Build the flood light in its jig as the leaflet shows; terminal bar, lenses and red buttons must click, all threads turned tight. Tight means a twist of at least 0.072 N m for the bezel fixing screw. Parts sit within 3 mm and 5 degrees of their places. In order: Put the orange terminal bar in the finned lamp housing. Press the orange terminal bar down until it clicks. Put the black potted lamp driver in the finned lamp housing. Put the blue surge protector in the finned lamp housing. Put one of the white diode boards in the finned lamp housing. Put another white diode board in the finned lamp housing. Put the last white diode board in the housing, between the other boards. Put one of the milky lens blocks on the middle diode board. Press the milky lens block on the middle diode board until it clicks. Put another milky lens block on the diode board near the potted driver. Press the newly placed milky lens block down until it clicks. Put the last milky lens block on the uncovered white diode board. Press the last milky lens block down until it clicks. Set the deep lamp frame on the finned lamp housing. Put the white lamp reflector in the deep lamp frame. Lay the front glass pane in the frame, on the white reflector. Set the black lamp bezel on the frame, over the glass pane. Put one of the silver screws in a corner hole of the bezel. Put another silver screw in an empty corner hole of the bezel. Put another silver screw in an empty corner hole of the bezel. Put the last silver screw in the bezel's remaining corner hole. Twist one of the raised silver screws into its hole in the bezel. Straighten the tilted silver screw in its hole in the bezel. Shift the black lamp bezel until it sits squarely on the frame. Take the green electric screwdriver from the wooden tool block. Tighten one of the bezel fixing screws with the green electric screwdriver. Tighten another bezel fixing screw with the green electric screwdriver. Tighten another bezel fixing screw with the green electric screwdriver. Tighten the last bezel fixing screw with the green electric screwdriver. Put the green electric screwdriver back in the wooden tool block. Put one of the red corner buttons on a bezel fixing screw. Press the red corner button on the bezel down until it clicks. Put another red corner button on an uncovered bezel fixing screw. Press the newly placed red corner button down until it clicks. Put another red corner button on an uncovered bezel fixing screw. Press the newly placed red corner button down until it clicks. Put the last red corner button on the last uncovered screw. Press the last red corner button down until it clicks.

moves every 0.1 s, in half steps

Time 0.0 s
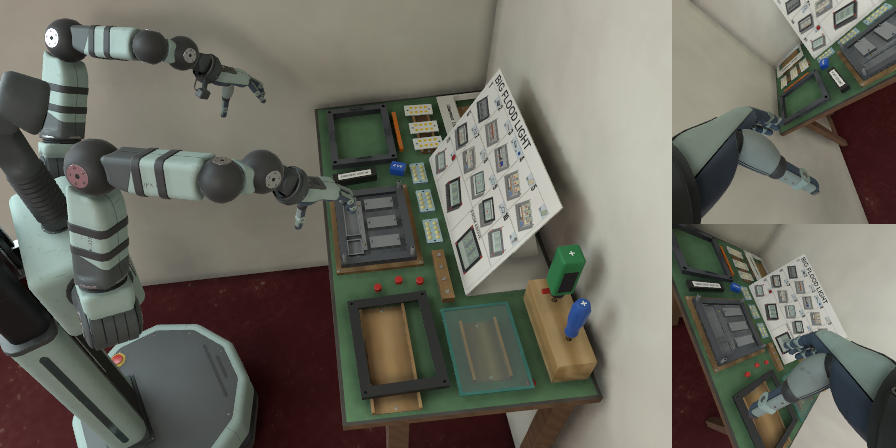C550 R477707429499600499588501547080t513490603i518589604m503590605r489590602e390658419 L429716526501600500412501452081t513510603i518411604m503410605r489410602e342669529

R499498499 L499498499
R499496499 L499496499
R499488499e503488500 L499488499e503488500
R499476499e503476500 L499474499e503476500
R497462497e503464500 L499462499e503464500
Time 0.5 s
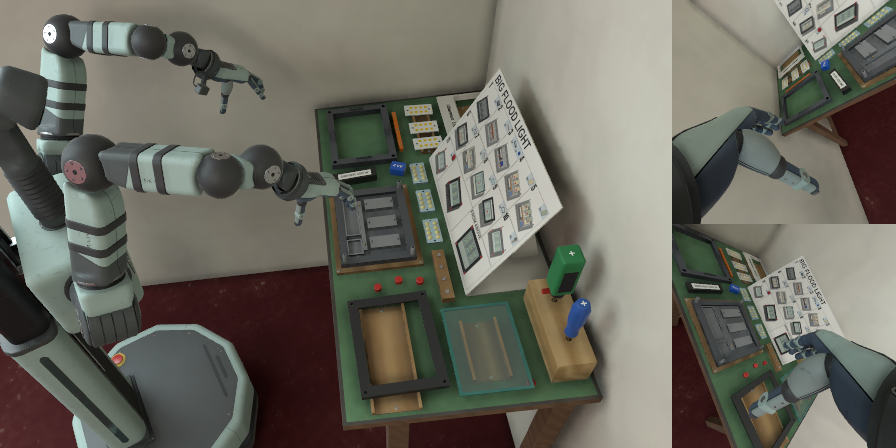C550 R477704429499600499588501547080t513490603i518589604m503590605r489590602e390656418 L429713526501600500412501452081t513510603i518411604m503411605r489410602e342666529

R497454497e503460500 L497454497e501458499
R499444499e502454496 L499444499e502452496
R499446499e503454497 L499444499e502454496
R499452499e503456497 L499450499e501456499
R499460499e504458502 L497460497e501460501
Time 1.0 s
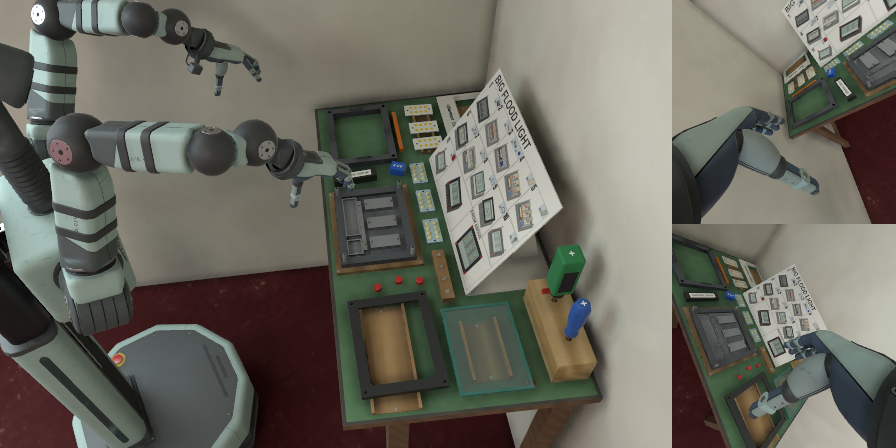C550 R477691429499600499588501547080t513490603i518589604m503590605r489590602e390645418 L429700526501600500412501452081t513510603i518411604m503411605r489410602e342654528

R499458499e504458502 L499460499e501458501
R497456500e501458501 L499458499e503458500
R499454499e503458500 L499454499e503458500
R497458497e503458500 L497456497e503460500
R497458497e503458500 L499458499e503458500
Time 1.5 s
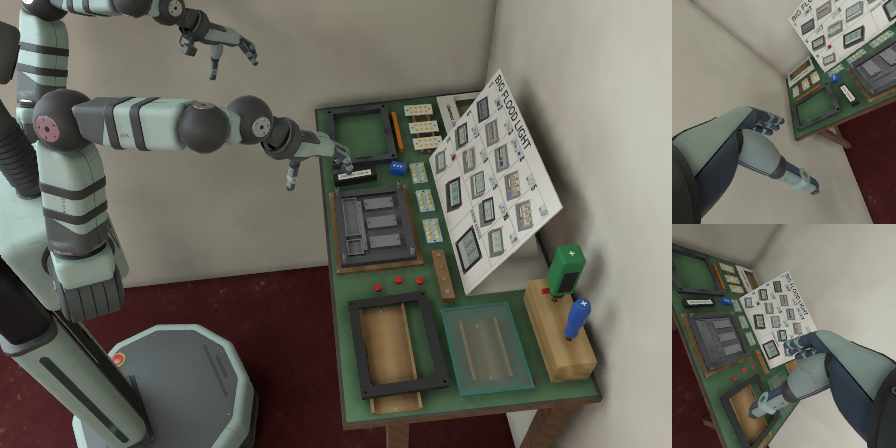C550 R477680429499600499588501547080t513490603i518589604m503590605r489590602e390633418 L429689526501600500412501452081t513510603i518411604m503410605r489410602e342643528

R499458499e503458500 L499458499e503458500
R499456499e504458502 L497456500e503458500
R499456499e504458502 L496456498e501458501
R499454499e503458500 L499454499e503458500
R499458499e503458500 L499458499e503458500
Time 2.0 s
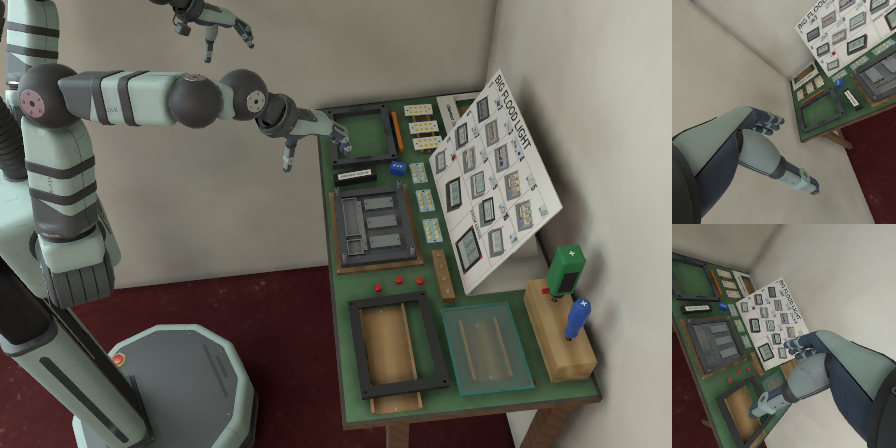C550 R477668429499600499588501547080t513490603i518589604m503590605r489590602e390622418 L429677526501600500412501452081t513510603i518411604m503410605r489410602e342632528

R497460497e503458500 L499458499e503458500
R499464499e503458503 L497462497e503460503
R497470500e504464507 L497470497e504464504
R497484500e502478506 L499484499e504480504
hold
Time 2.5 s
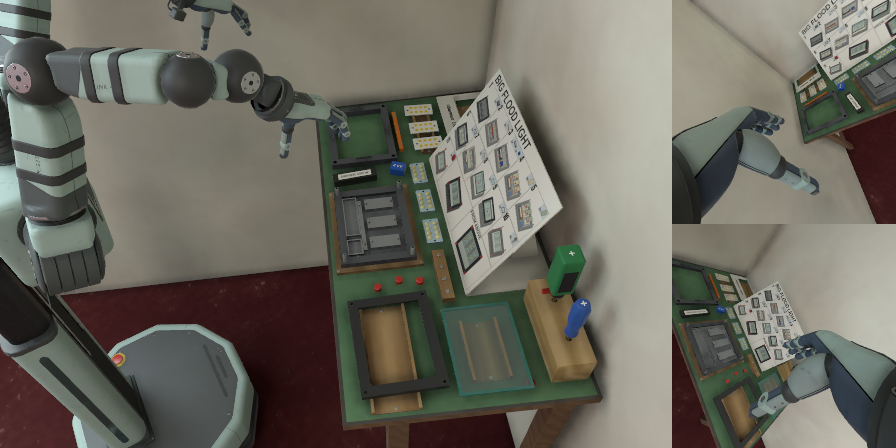C550 R477662429499600499588501547080t513490603i518589604m503590605r489590602e390613419 L429671526501600500412501452081t513510603i518411604m503410605r489410602e342623529

R499498499
hold
hold
hold
hold
Re496490480
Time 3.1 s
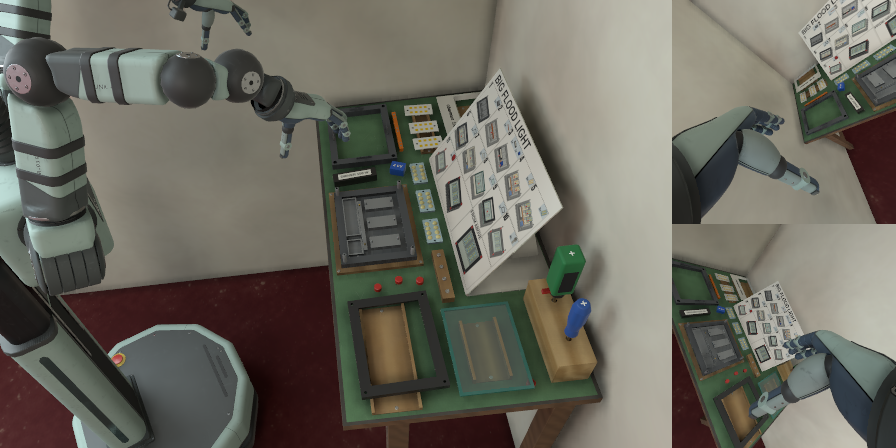C550 R477661429499600499588501547080t513490603i518589604m503590605r489590602e390613419 L429671526501600500412501452081t513510603i518411604m503410605r489410602e342623529

Re491484465
Re491484460
hold
Re498496486
hold
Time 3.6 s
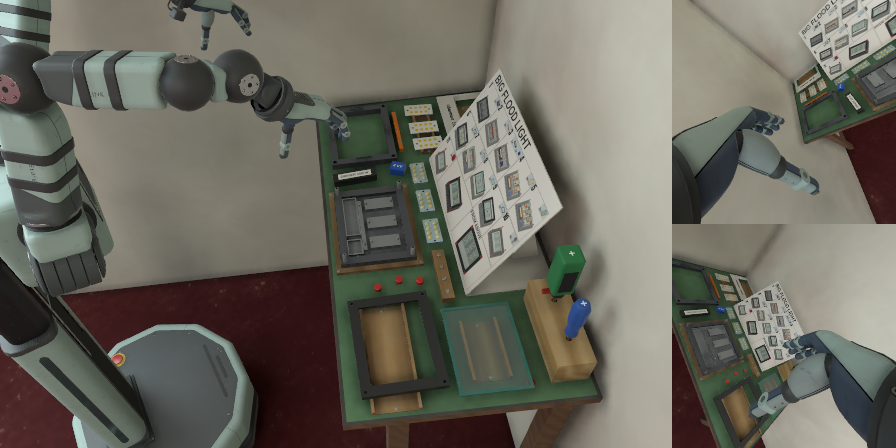C550 R477662429499600499588501547080t513490603i518589604m503590605r489590602e388610412 L429671526501600500412501452081t513510603i518411604m503410605r489410602e342623529

hold
hold
hold
B502498500
B507491500
B516481499
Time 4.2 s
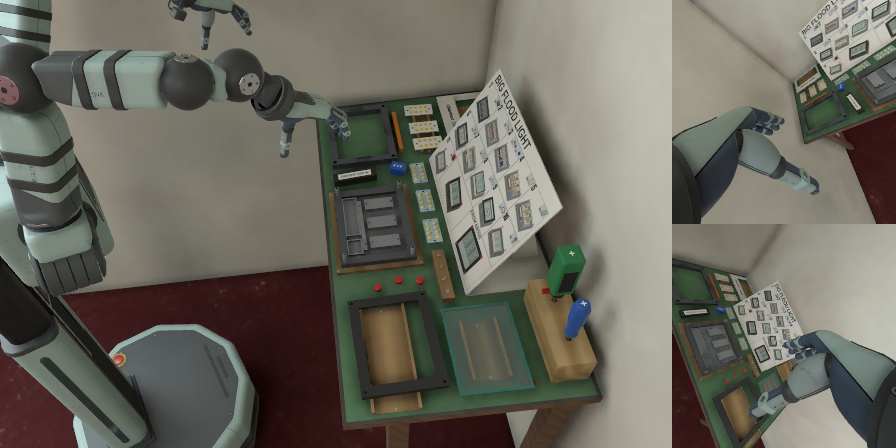C550 R478661429499600499588501547080t513490603i518589604m503590605r489590602e389610411 L429670526501600500412501452081t513510603i518411604m503410605r489410602e344623528

B524471499
B532463499
B537456499
B541451498
B542449498
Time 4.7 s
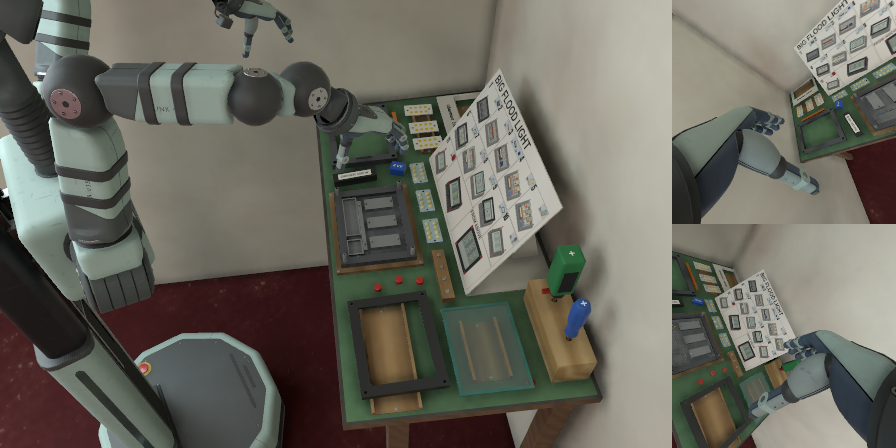C550 R503662418499600499588501547080t513490603i518589604m503590605r489590602e414610401 L455671515500600500412500453081t513510603i518411604m503410605r489410602e368623518

B543449498
B542451499
B538456499
B532462499
B526469498
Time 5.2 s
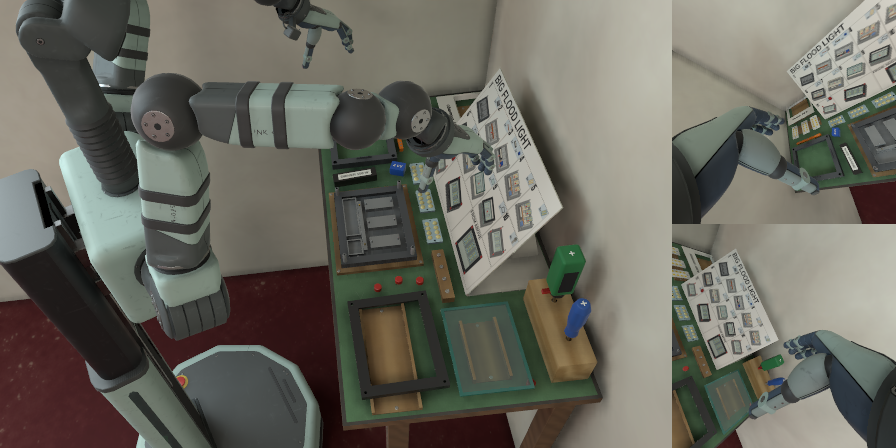C550 R531662407499600499589501546080t513490603i518589604m503590605r489590602e442610389 L483671504500600500412500453081t513510603i518411604m503410605r489410602e398623507

B519478499
B510488499
hold
hold
hold
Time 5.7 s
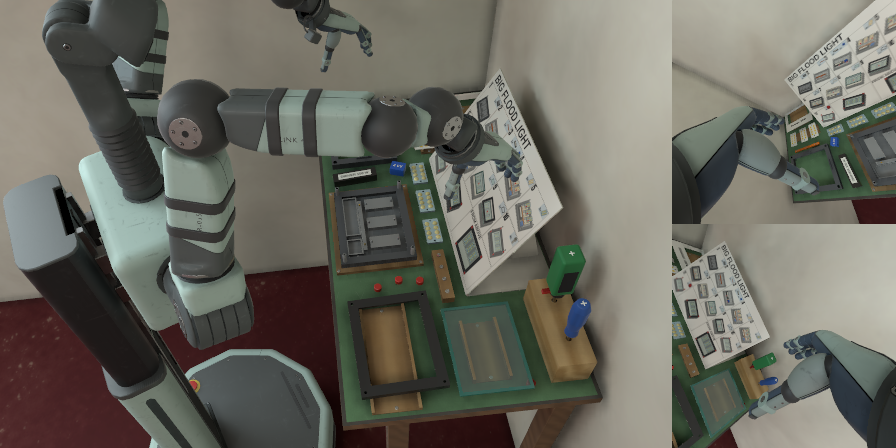C550 R539661402499600499589501546080t513490603i518589604m503590605r489590602e449610386 L492670500501600500412501453081t513510603i518411604m503410605r489410602e405623504

hold
hold
hold
hold
hold
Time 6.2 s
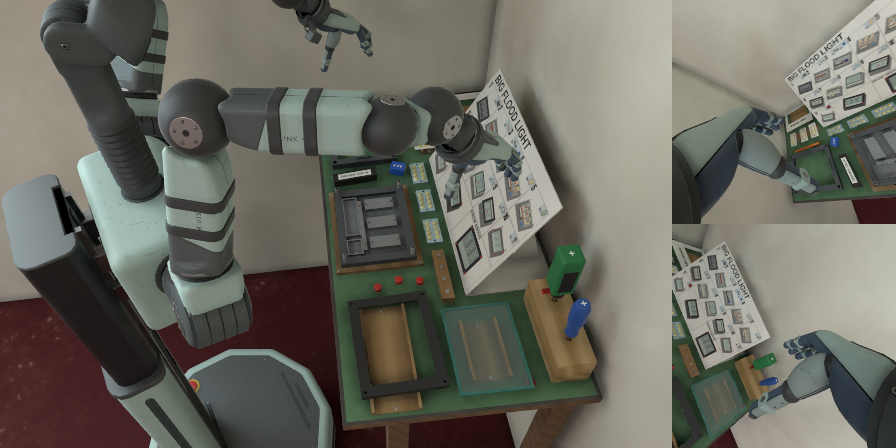C550 R540662403499600499589501546080t513490603i518589604m503590605r489590602e450610386 L492671500501600500412500453081t513510603i518411604m503410605r489410602e405623504

hold
Lm500501500
Li498500500m500513500r500507501
Li497500500m500540488r500532497
Li496500500m501546471r501553476
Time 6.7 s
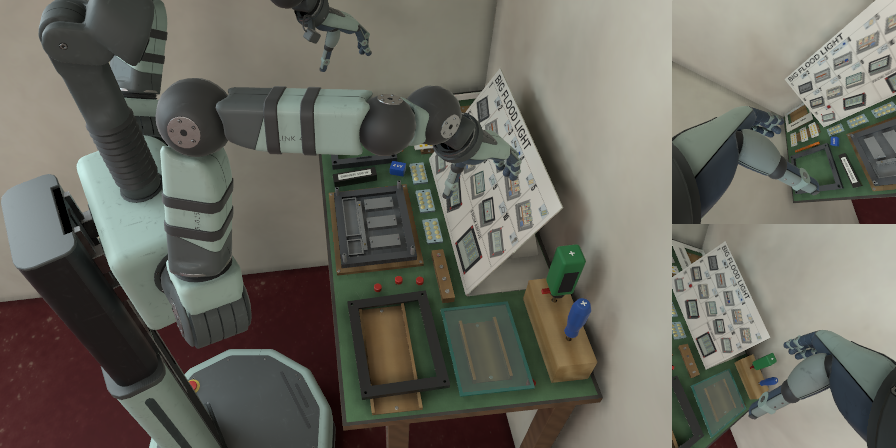C550 R539662403499600499589501546080t513490603i518589604m503590605r489590602e450610386 L492671500501600500412501453079t513510603i516411604m503427604r489421603e405623504

Li497500500m502536460r502546460
Lm502516469r501524459
Li499500500r501505475
R499500499 Lr501499491
Lr500500496
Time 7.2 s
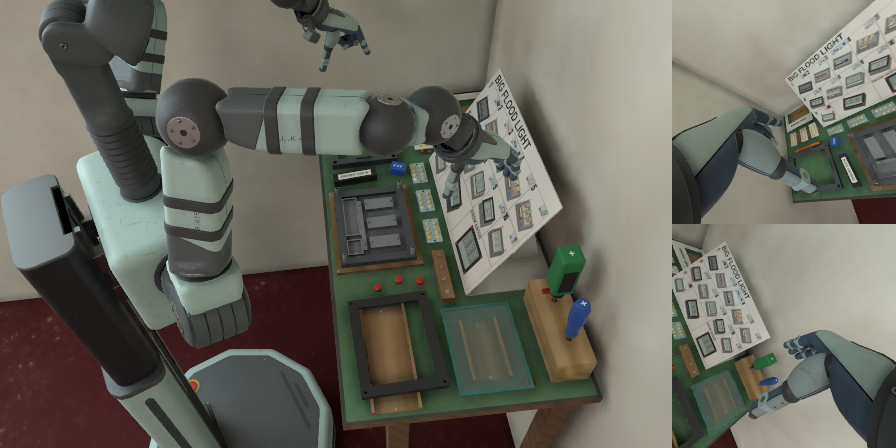C550 R539662403499600499589501546080t513490603i518589604m503590605r489590602e450610386 L492671500501600500412501453061t513510603i513411604m505464564r491467558e405623504

L497512505500496500500t500497501i500503501m500500499
L493532519500488500500t500493501i500507501r500500499
L491556535500478500500t500490501i500510501
L489576547500470500500t500489500i500510500
L487588552500466500500t500490500i500510500
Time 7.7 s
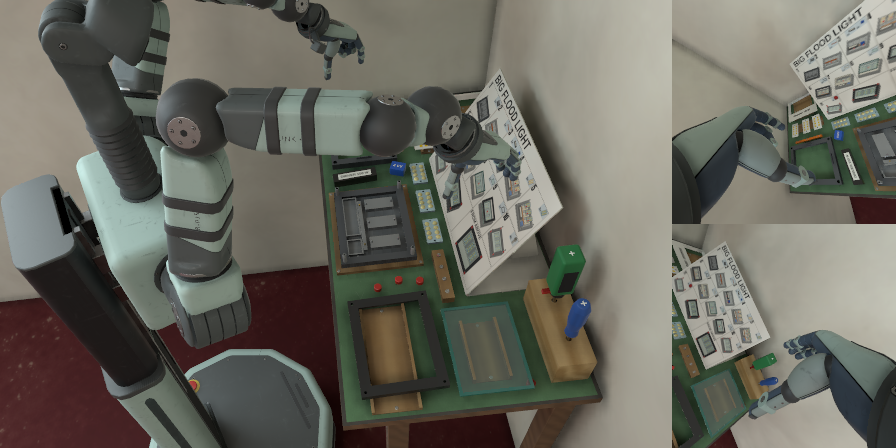C550 R539662403499600499589501546080t513490603i518589604m503590605r489590602e450610386 L491681506501600500419500441045t513501605i513422605m505464562r492466556e407626507

L486592553500464500500t500495500i500506500
L486592553500462500500t500495500i500505500
L486592553500462500500t500494500i500505500
L487592552501464499500t501482499i501516499m500500498r500500498e537542521
L487594552501464499500t500499500i499500500m499500500r500500499e540546521
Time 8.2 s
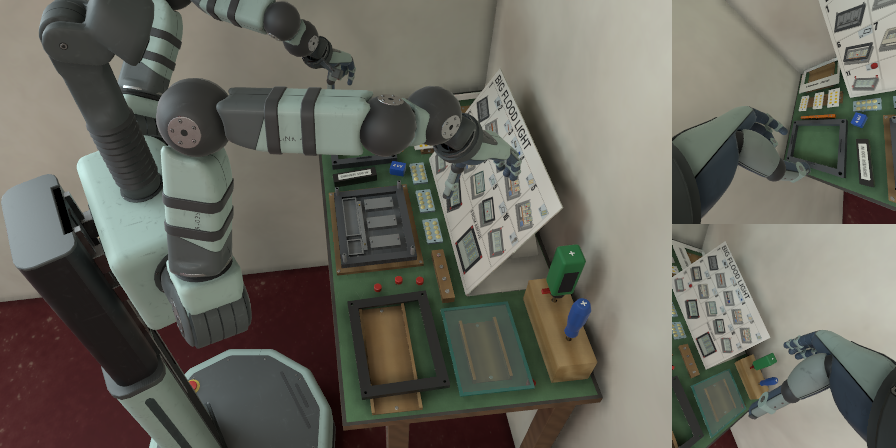C550 R539662403499600499589501546080t513490603i518589604m503590605r489590602e450610386 L488705521501600500442500418028t513489604i513434605m505464562r492466555e413634513

L486594553500464500500i499496500m500500501r500501500e540546518
L486592553500464500500m500500501r500500501e542546514
L486592553501464501500e543552512
L486592553503464500500
L487592552501464499500
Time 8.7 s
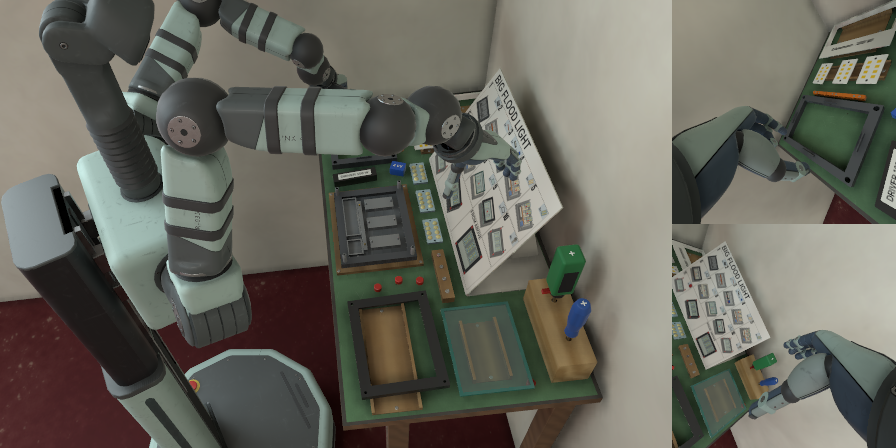C550 R539662403499600499589501546080t513490603i518589604m503590605r489590602e450610386 L485730535500600500472500404033t513492605i512430605m505464562r492466555e424647517

L488592553501464499500
L487590552500464500500
L487586549500466500500
L491572541501472499500
L491556529501478499500
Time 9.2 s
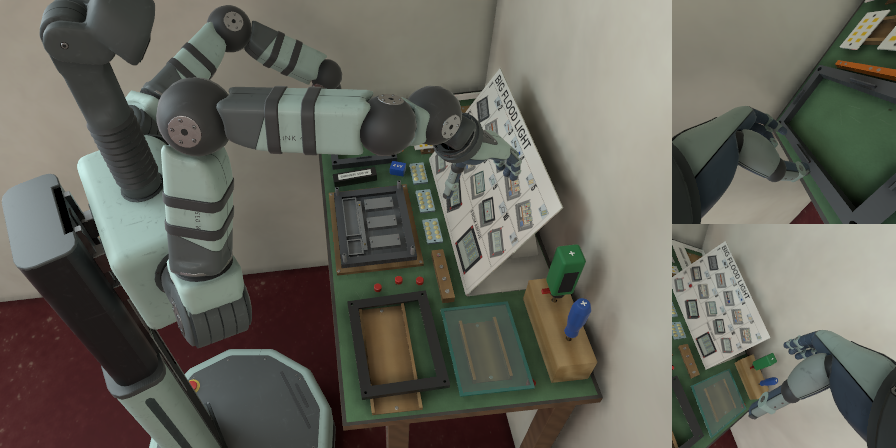C550 R539662403499600499589501546080t513490603i518589604m503590605r489590602e450610386 L482753548500600500502500400033t513492604i512430605m505464562r492466556e433663517

L493538517500486500500
L497522505
L499510499
L499502499
hold
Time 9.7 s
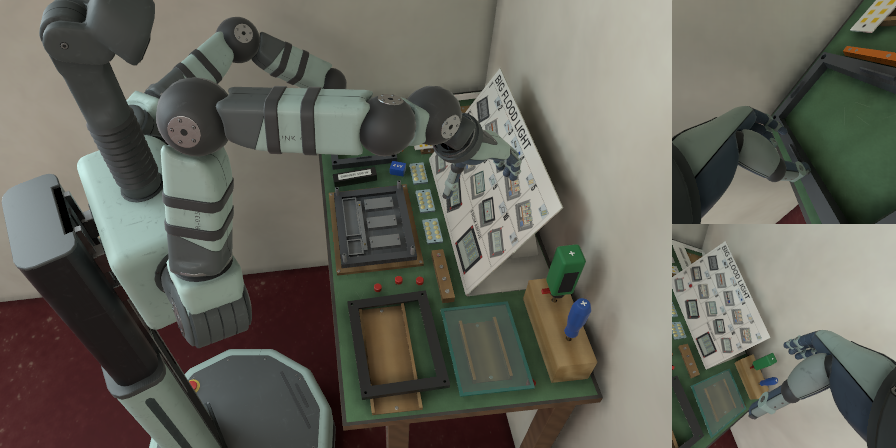C550 R539662403499600499589501546080t513490603i518589604m503590605r489590602e449610386 L482759551500600500508500400033t513492604i512430605m505464562r492466556e436668516

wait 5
L497496497
hold
hold
L497498497
hold
L500498497
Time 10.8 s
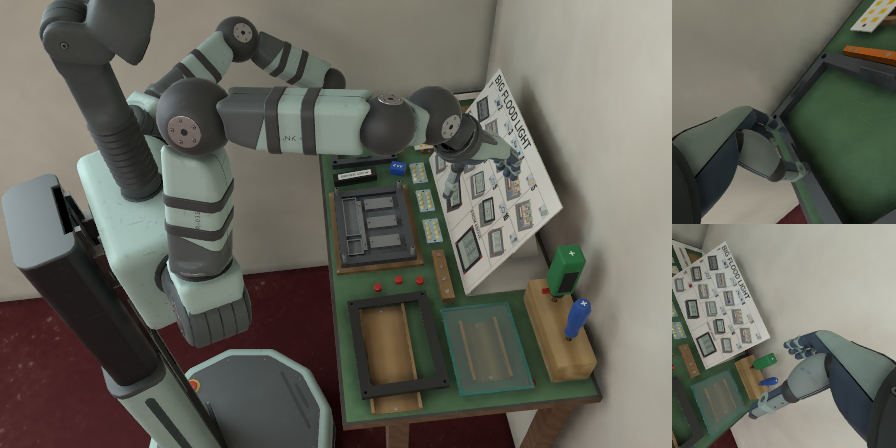C550 R539662403499600499589501546080t513490603i518589604m503590605r489590602e450610386 L481759551500600500508500400033t513492604i512430605m505464562r492466556e436667516

L504502499501500499500
L507508499
L504512499
L499514499
L497518500
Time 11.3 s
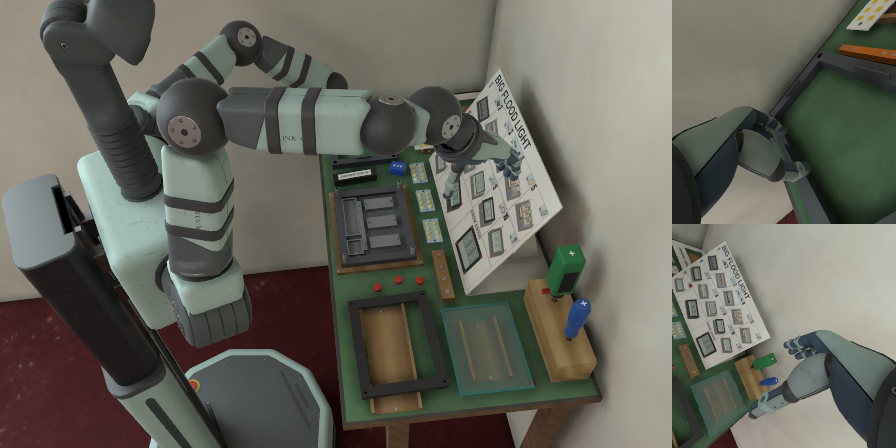C550 R539662403499600499589501546080t513490603i518589604m503590605r489590602e450610386 L482761551501600501508501400033t513492604i512430605m505464562r492466556e437669516

L499520499
L499518499
L499512499
L499508499
L497506497
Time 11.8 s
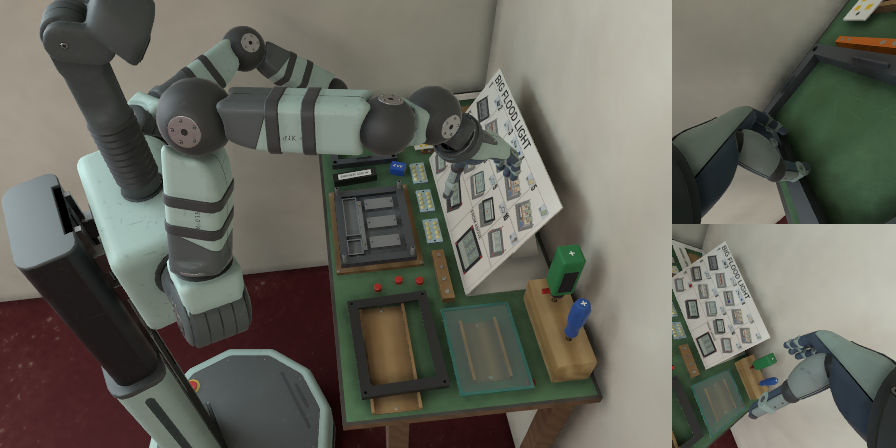C550 R539662403499600499589501546080t513490603i518589604m503590605r489590602e450610386 L482766551501600501508501400033t513492604i512430605m505464562r492466556e438672515

L495502497
L489500497
L485498498
L482498497
L482498497t499500500
